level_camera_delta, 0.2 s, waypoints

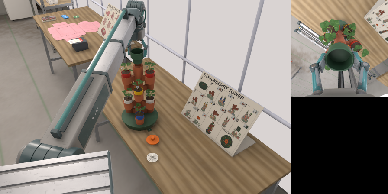R -51 579 1169, 0 100 0, 95 0 -30, 70. Base. Camera 1729, -1 59 81, 100 2 0

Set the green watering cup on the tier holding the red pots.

R500502500500474500495 B500500500
